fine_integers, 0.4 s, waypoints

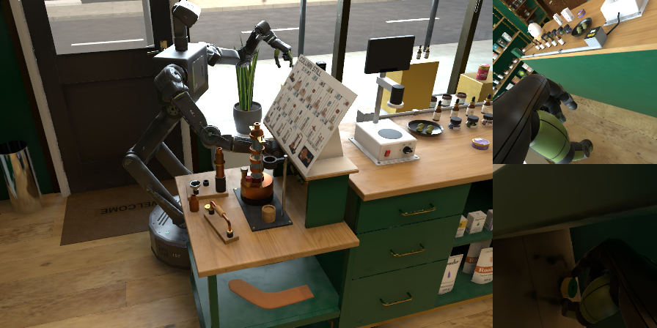R 674 -215 16, 45 -23 -86, 45 89 0, 20, tips 15 23 124, 15 72 125, 6 44 74, -10 40 66, -21 39 59. L 470 305 383, 18 -3 -98, -97 17 -18, 31, tips 15 -15 124, 15 -78 125, 6 -43 74, -10 -40 66, -21 -39 59. Base. Camera 852 -1899 1074, -23 83 -50, 97 26 -1
67397,-21466,1622,6023,25527,-1626,2040,1494,2261,12407,1537,7235,12527,603,4369,7401,-979,4044,6598,-2124,3893,5929,47025,30545,38281,-19417,23089,-2018,3055,1492,-1532,12416,1514,-7830,12547,646,-4343,7406,-972,-4009,6600,-2145,-3935,5928,0,0,0

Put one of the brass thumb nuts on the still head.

67366,-21586,1640,6105,25492,-1671,1336,1499,2676,12405,1546,6663,12530,570,4392,7385,-982,4059,6580,-2099,3895,5936,47088,30480,38267,-19419,23090,-2023,3122,1505,-1592,12416,1536,-7922,12550,647,-4370,7343,-976,-4100,6548,-2125,-3934,5899,28,8,0
